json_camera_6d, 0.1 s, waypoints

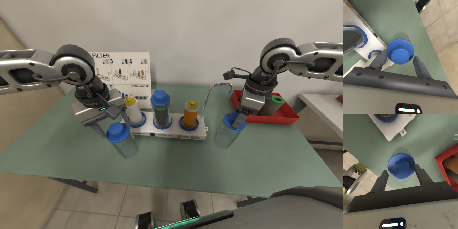R 238 9 412, 0 68 74, 49 -64 59, 70. L -189 43 381, 0 67 74, -80 45 -40, 70. Base. Head -12 48. Camera 490, 0 -67 -74
{"right": {"position": [0.238, 0.009, 0.412], "rotation": [-0.871, -0.363, 0.331, 0.491, -0.642, 0.589], "gripper": 0.070}, "left": {"position": [-0.189, 0.043, 0.381], "rotation": [0.598, 0.595, -0.536, -0.801, 0.446, -0.399], "gripper": 0.070}, "base": [0.000, 0.000, 0.000], "head": [-0.210, 0.836]}

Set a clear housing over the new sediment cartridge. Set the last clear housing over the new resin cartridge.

{"right": {"position": [0.238, 0.015, 0.418], "rotation": [-0.866, -0.368, 0.338, 0.500, -0.643, 0.581], "gripper": 0.070}, "left": {"position": [-0.189, 0.049, 0.386], "rotation": [0.598, 0.596, -0.536, -0.802, 0.446, -0.398], "gripper": 0.070}, "base": [0.000, 0.000, -0.001], "head": [-0.205, 0.826]}
